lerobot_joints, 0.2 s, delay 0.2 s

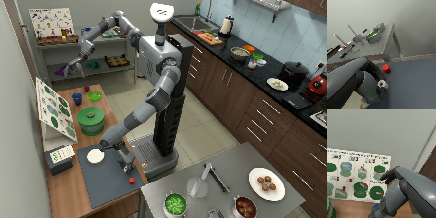R joints 23 103 -36 115 -100 27 -116, 530 -278 1053, 16 46 -88, 95 -32 0, 90, tips 17 -7 124, 28 100 125, 6 100 125, -13 40 66. L joints 82 66 -123 86 -99 75 -15, 454 423 855, 10 9 -99, 54 -84 -2, 15, tips 15 -32 122, 25 -63 124, 6 -64 124, -13 -41 57. Torso joints 732. Base. Camera 697 1022 1892, -45 -60 -66, -86 50 12
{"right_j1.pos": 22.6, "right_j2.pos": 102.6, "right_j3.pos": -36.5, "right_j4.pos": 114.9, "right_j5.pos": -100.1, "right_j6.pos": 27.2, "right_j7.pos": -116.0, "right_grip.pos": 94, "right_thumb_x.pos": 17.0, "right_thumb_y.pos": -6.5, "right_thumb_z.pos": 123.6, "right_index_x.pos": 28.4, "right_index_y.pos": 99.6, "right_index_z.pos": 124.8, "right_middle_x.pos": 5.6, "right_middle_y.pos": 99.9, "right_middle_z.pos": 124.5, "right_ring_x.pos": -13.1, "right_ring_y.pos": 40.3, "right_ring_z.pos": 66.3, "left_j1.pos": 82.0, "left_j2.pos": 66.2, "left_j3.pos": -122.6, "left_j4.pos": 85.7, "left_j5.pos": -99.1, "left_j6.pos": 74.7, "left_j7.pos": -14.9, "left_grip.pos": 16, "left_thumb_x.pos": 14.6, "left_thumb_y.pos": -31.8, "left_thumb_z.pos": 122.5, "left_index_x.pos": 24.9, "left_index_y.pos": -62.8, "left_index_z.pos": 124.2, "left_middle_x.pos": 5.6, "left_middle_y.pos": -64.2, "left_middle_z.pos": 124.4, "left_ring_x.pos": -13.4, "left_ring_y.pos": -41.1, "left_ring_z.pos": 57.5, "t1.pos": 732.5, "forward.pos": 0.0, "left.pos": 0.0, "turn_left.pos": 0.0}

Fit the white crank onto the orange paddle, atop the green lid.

{"right_j1.pos": 22.5, "right_j2.pos": 102.6, "right_j3.pos": -36.5, "right_j4.pos": 114.9, "right_j5.pos": -100.0, "right_j6.pos": 27.1, "right_j7.pos": -116.1, "right_grip.pos": 94, "right_thumb_x.pos": 17.2, "right_thumb_y.pos": -7.1, "right_thumb_z.pos": 123.6, "right_index_x.pos": 28.3, "right_index_y.pos": 99.6, "right_index_z.pos": 124.9, "right_middle_x.pos": 5.6, "right_middle_y.pos": 100.1, "right_middle_z.pos": 124.5, "right_ring_x.pos": -13.3, "right_ring_y.pos": 40.3, "right_ring_z.pos": 65.7, "left_j1.pos": 87.8, "left_j2.pos": 66.9, "left_j3.pos": -122.8, "left_j4.pos": 96.0, "left_j5.pos": -105.6, "left_j6.pos": 76.3, "left_j7.pos": -16.5, "left_grip.pos": 0, "left_thumb_x.pos": 25.6, "left_thumb_y.pos": -77.8, "left_thumb_z.pos": 94.5, "left_index_x.pos": 23.0, "left_index_y.pos": -37.0, "left_index_z.pos": 112.3, "left_middle_x.pos": 5.6, "left_middle_y.pos": -38.5, "left_middle_z.pos": 110.3, "left_ring_x.pos": -13.2, "left_ring_y.pos": -41.2, "left_ring_z.pos": 57.3, "t1.pos": 732.3, "forward.pos": 0.1, "left.pos": 0.0, "turn_left.pos": 0.0}
